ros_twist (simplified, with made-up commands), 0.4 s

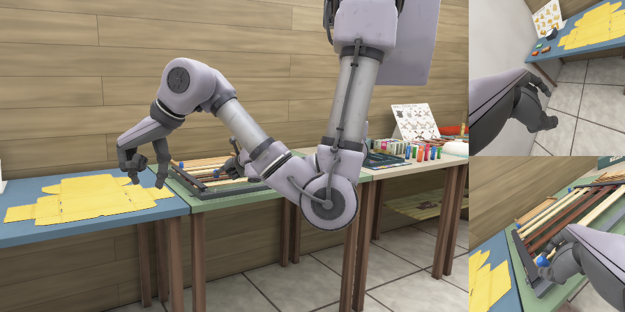R 512 -330 101, 84 4 -54, -5 -99 -14, 9, tips 14 29 124, 22 60 126, 5 45 62, -12 43 55, -28 40 51. L 429 299 259, 0 0 -100, -100 -1 0, 26, tips 15 -18 124, 23 -75 125, 5 -43 74, -11 -40 66, -27 -38 59. Base. Camera 57 880 462, 30 -93 -22, -95 -31 0

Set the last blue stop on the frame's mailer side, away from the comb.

right_twist: {linear: {x: 0.008, y: 0.000, z: -0.086}, angular: {x: 0.08, y: 0.01, z: 0.02}}
right_gripper: {position: 0.000}
right_thumb: {thumb_x: 0.000, thumb_y: 0.000, thumb_z: 0.000}
right_index: {index_x: 0.000, index_y: 0.000, index_z: 0.000}
right_middle: {middle_x: 0.000, middle_y: 0.000, middle_z: 0.000}
right_ring: {ring_x: 0.000, ring_y: 0.000, ring_z: 0.000}
right_little: {little_x: 0.000, little_y: 0.000, little_z: 0.000}
left_twist: {linear: {x: 0.000, y: 0.000, z: 0.000}, angular: {x: 0.00, y: 0.00, z: 0.00}}
left_gripper: {position: 0.026}
left_thumb: {thumb_x: 0.000, thumb_y: 0.000, thumb_z: 0.000}
left_index: {index_x: 0.000, index_y: 0.000, index_z: 0.000}
left_middle: {middle_x: 0.000, middle_y: 0.000, middle_z: 0.000}
left_ring: {ring_x: 0.000, ring_y: 0.000, ring_z: 0.000}
left_little: {little_x: 0.000, little_y: 0.000, little_z: 0.000}
cmd_vel: {linear: {x: 0.000, y: 0.000}, angular: {z: 0.000}}
